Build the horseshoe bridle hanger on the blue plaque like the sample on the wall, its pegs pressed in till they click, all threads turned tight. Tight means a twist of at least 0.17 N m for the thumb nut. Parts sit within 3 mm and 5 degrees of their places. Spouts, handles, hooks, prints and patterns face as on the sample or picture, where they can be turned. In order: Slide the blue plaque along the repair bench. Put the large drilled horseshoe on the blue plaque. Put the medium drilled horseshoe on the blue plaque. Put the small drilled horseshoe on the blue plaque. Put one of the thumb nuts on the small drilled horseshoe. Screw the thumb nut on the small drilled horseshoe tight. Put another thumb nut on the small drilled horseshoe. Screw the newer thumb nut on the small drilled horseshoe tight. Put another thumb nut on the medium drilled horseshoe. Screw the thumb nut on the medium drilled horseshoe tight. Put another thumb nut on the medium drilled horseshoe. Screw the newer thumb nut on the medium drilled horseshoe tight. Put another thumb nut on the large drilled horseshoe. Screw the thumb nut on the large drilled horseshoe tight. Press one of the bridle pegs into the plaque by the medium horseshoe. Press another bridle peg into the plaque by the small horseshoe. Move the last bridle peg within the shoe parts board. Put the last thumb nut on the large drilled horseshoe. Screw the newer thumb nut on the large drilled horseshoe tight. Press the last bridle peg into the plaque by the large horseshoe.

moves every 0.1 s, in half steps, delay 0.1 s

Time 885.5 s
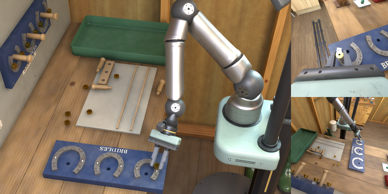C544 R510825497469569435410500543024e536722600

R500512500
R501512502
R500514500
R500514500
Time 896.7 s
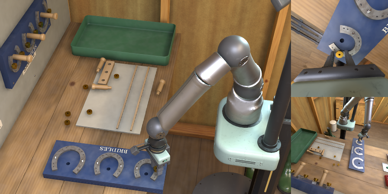C544 R510831499500600500431500572033e568706521

R501500502500392500500
R502498499500392500500
R500500500500392500500
R500502500500392500500
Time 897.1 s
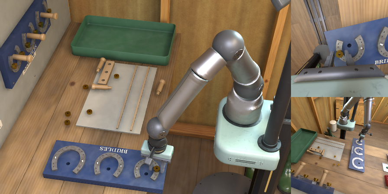C544 R510831499500600500400500507033e564705527

R500500500500392500500
R500498500499392498500
R500500500499392498500
R500500500500392500500
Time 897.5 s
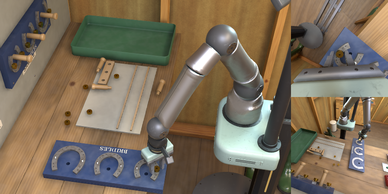C544 R510831499500600500428500431033e559704533

R500500500500392500500
R500500500500392500500
R500500500500392500500
R500500500500392500500
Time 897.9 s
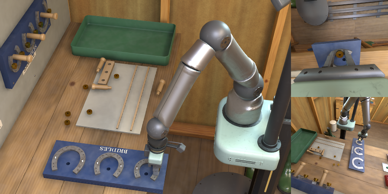C544 R510831499500600500503500400033e555704539

R500500500499392498500
R500500500499394498500
R500500500500392500500
R500500500500392500500
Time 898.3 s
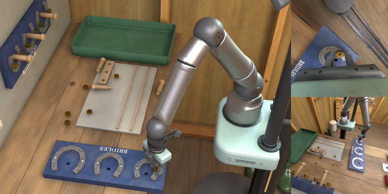C544 R510831499500600500576500436033e550705545

R500502500500392500500
R500500500500392500500
R500500500500392500500
R500500500500394500500
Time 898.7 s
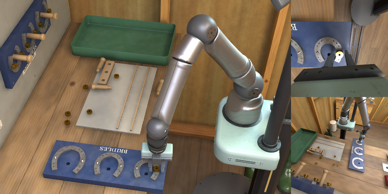C544 R510831499500600500597500525033e545707551

R500500500500394500500
R500500500500392500500
R500502500500392500500
R500500500500392500500
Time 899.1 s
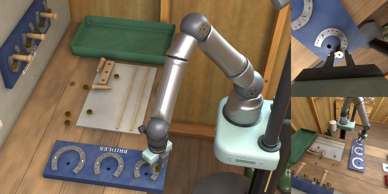C544 R510831499500600500547500588033e540710558

R500500500499392498500
R500500500499392498500
R500500500500392500500
R500500500500394500500
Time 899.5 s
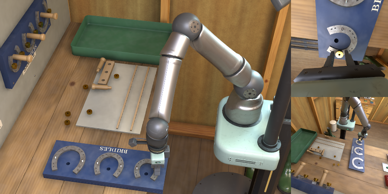C544 R510831499500600500466500594033e533715565

R500502500500400500500e469536539
R500502500498438501500
R500500500
R500500500500498500500
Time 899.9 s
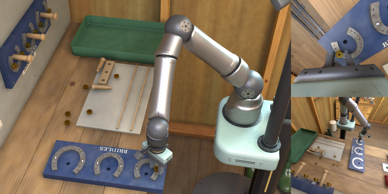C544 R510831499500600500426500567033e529720571

R500500500500500500467
hold
hold
hold
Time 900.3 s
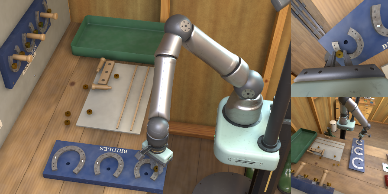C544 R510831499500600500426500567024e529720571

R500500500500510500500
R500500500500548500500
R500500500500588500500
R500500500500604500500
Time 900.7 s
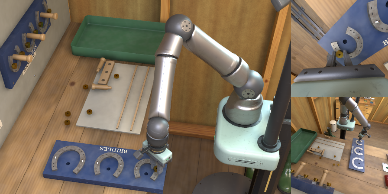C544 R510831499500600500445500584024e532717568

R500500500500606500500
R500500500500608500500
R500500500500610500500
R500500500500608500500
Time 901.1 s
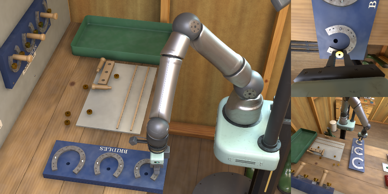C544 R510831499500600500525500597024e538712560

R500500500500608500500
R500500500500608500500
R500500500500608500500
R500500500502608499500
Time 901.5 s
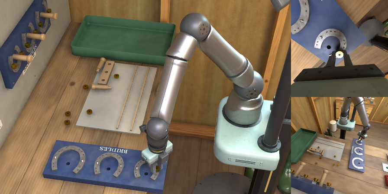C544 R510831499500600500589500546024e544708553

R500500500502608499500
R500500500500608500500
R500500500500608500500
R500500500500608500500
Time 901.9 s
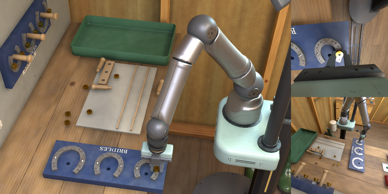C544 R510831499500600500594500465024e549706546

R500500500500608500500
R500500500500606500500
R500500500500606500500
R500500500500608500500
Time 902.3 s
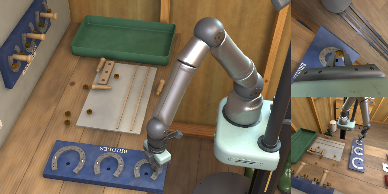C544 R510831499500600500537500407024e554705540

R500500500500608500500
R500500500500608500500
R500500500500608500500
R500500500502608499500
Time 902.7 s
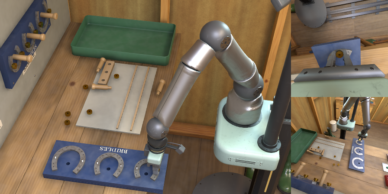C544 R510831499500600500446500416024e558704534

R500500500502608499500
R500500500500608500500
R500500500500608500500
R500500500500608500500
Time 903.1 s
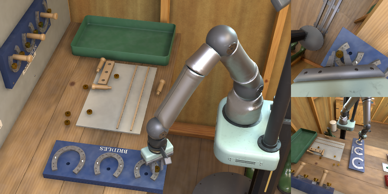C544 R510831499500600500404500474024e563705528

R500500500502608499500
R500500500502608499500
R500500500500606500500
R501500502501608502500
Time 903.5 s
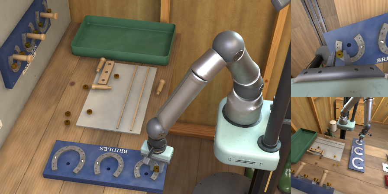C544 R510831499500600500416500554024e567706522

R501500502501600502500e530514457
R500500500500562500500
hold
hold
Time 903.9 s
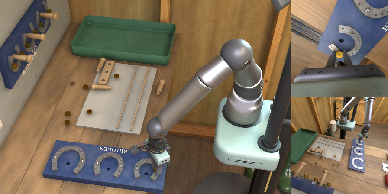C544 R510831499500600500460500592024e571708516

hold
R500500500502500499510
R500500500502500499509
hold
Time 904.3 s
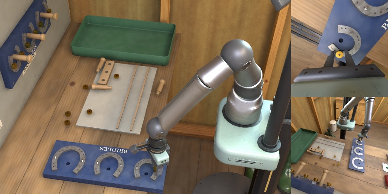C544 R510831499500600500460500592033e571708516

hold
R500500500500474500500e505502495
R500500500500430500500
R501500502500402500500e487492520
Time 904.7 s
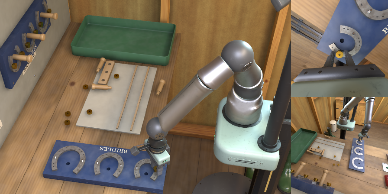C544 R510831499500600501431500572033e571708516

R499500502500394500500
R500500500500392500500
R500500500499392498500
R500500500499392498500
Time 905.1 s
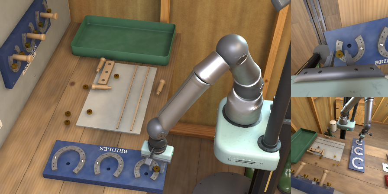C544 R510831499500600501400500497033e567706522

R500500500498392501500
R500500500498392501500
R500500500500392500500
R500500500500392500500
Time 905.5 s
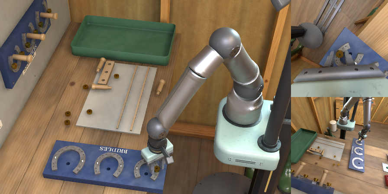C544 R510831499500600500428500430033e562704529

R500500500500392500500
R500500500500392500500
R500500500502394499500
R500500500502392499500
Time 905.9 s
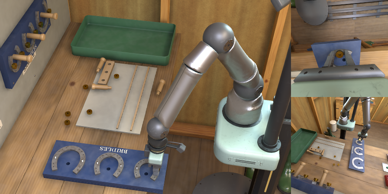C544 R510831499499600500514501401033e558704535

R500500500499392498500
R500500500499394498500
R500500500500392500500
R500500500500392500500
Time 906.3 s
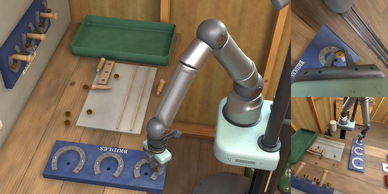C544 R510831499500600500577500436033e553705541

R500500500500392500500
R500500500500392500500
R500500500500392500500
R500500500500394500500
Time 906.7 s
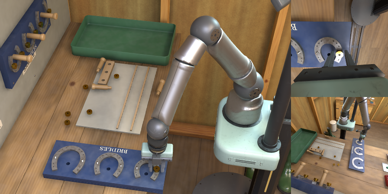C544 R510831499500600500597500524033e548706547

R500500500500392500500
R500502500499392498500
R500502500499394498500
R500500500500392500500
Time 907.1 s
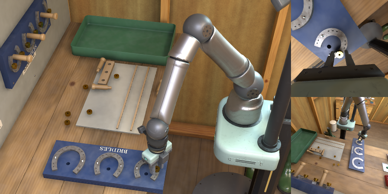C544 R510831499500600500556500583033e543709554

R500500500500392500500
R500500500500394500500
R500500500498392501500e478516528
R502500499500392500500
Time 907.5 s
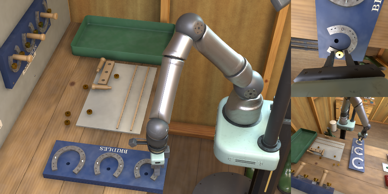C544 R510831499500600500466500594033e537712561

R500500500500392500500e467530540
R500500500500418500500
R499500502500462500500
hold
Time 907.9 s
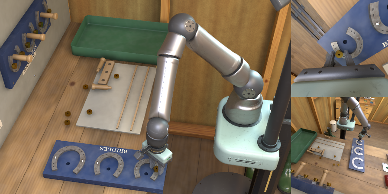C544 R510831499500600500426499567033e532717567

hold
R500500500500502500467
hold
R500500500
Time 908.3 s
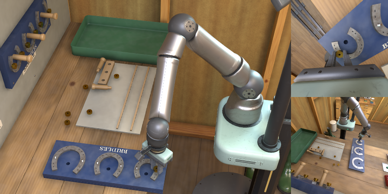C544 R510831499500600500426500567023e532717567

hold
R500500500500524500500
R500500500500568500500
R500500500500600500500
R500500500500608500500
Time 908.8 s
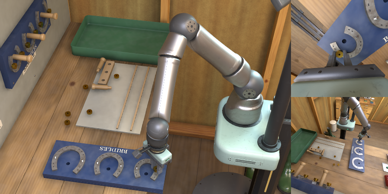C544 R510831499500600500454500589022e536714563

R500500500500608500500
R500500500500608500500
R500500500500608500500
R500500500502608499500
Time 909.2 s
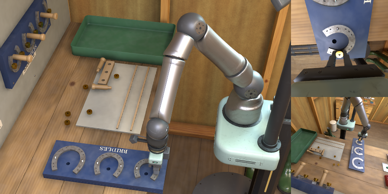C544 R510831499500600500545500589022e541709556

R500500500502608499500
R500500500502608499500
R500500500502608499500
R500500500502606499500
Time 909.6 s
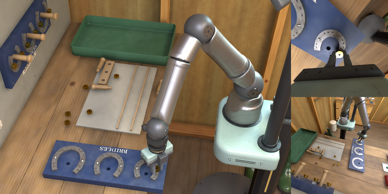C544 R510831499500600500593500536022e547707549

R500500500502608499500
R500500500500608500500
R500500500500606500500
R500500500500608500500
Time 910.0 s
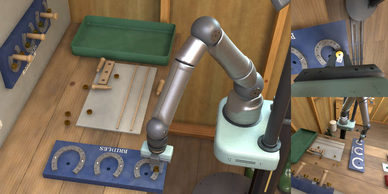C544 R510831499500600500584500447022e552705543

R500500500502608499500
R500500500502608499500
R500500500500608500500
R500500500501608502500
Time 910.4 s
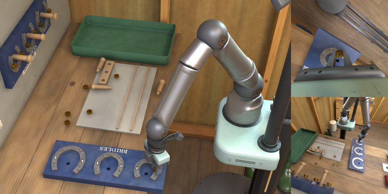C544 R510831499500600500526500404022e556704537

R500500500501608502500
R500500500500608500500
R500500500500608500500
R500500500500608500500
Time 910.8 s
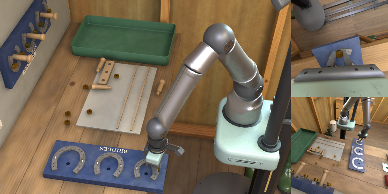C544 R510831499500600500446500416022e561704531

R500500500500608500500
R500500500500606500500
R500500500500608500500
R500500500502608499500
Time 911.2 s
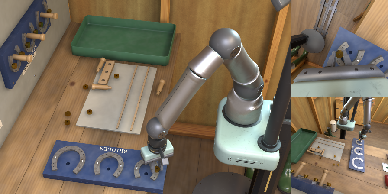C544 R510831499500600500400500494022e565705525

R500500500502608499500
R500500500500608500500
R500500500501590502500
R500500500500558500500
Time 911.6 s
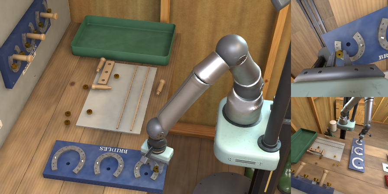C544 R510831499500600500419500559023e569707519

R500500500500532500500
hold
hold
R500500500500530500500
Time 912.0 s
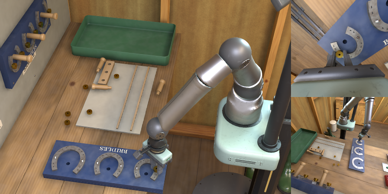C544 R510831499500600500433500574024e570707517

R500500500500554500500e516510475
R500500500500544500500
R500500500500526500500e513510480
hold
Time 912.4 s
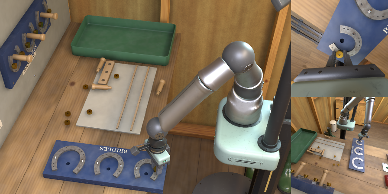C544 R510831499500600500457500590024e573709513

hold
hold
R500500500500500500515
hold
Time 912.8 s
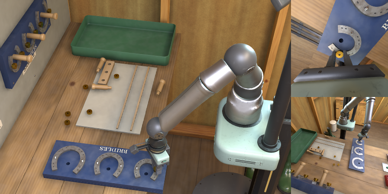C544 R510831499500600500460500591026e574709513

hold
hold
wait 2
R500490500
R499476504e518494499
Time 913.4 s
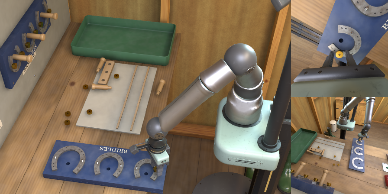C544 R510830499500600500460500591039e574709513

R493462522501504504500e528488503
R486458541502506508500e528482511
R478470568503508510500e514482521
R471488588504512514500
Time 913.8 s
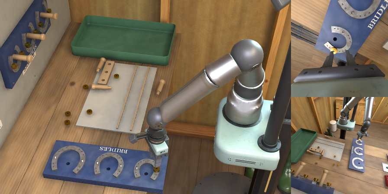C544 R507823508495600501463497593039e579705516

R468498597502514516500
R468500599502512516503
R469500601504512515500
R468500599502514516500
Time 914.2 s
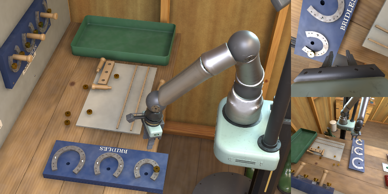C544 R499822533482598504475491596042e575702523

R468498599502514516500
R468498599502512516500
R468500597500512516500
R468500599500512516500
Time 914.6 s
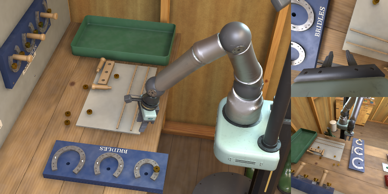C544 R492822555470595507486489598042e569700533

R468498599500512516500
R469498597500512516500
R468498599500512515500
R468498599498512515500e473496577
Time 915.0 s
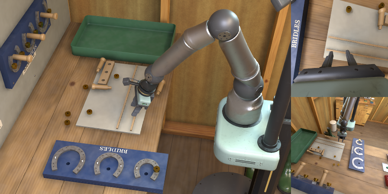C544 R484822577460591509497488599042e562698548

R469498595498512517500e478498580
R472496592498510517500e481500579
R474496590498510515500e482504567
R471498588500510515500
